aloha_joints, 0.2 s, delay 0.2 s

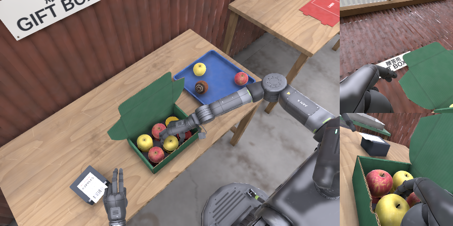R joints 89 11 -103 80 74 -21 33, 523 157 853, -4 36 -93, 63 73 26, 67, tips 15 6 124, 24 88 125, 6 88 125, -10 42 56, -22 42 51. L joints -6 52 22 90 -23 47 84, 481 439 970, 78 -51 -37, -31 21 -93, 96, tips 15 12 123, 24 -105 124, 6 -106 125, -10 -40 67, -21 -39 60. Torso joints 248. Camera 177 418 1855, 41 -31 -86, -64 -77 -2
[-0.107, 0.900, 0.380, 1.567, -0.405, 0.818, 1.468, 1.00, 0.015, 0.012, 0.123, 0.024, -0.105, 0.124, 0.006, -0.106, 0.125, -0.010, -0.040, 0.067, -0.021, -0.039, 0.060, 1.547, 0.193, -1.806, 1.393, 1.293, -0.372, 0.578, 0.70, 0.015, 0.006, 0.124, 0.024, 0.088, 0.125, 0.006, 0.088, 0.125, -0.010, 0.042, 0.056, -0.022, 0.042, 0.051, 0.248]

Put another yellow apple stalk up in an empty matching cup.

[-0.107, 0.900, 0.379, 1.567, -0.405, 0.818, 1.468, 1.00, 0.015, 0.012, 0.123, 0.023, -0.106, 0.124, 0.006, -0.106, 0.125, -0.010, -0.040, 0.066, -0.021, -0.039, 0.060, 1.547, 0.193, -1.805, 1.393, 1.294, -0.372, 0.577, 0.77, 0.015, 0.002, 0.124, 0.024, 0.091, 0.125, 0.006, 0.091, 0.125, -0.010, 0.043, 0.056, -0.021, 0.041, 0.051, 0.248]
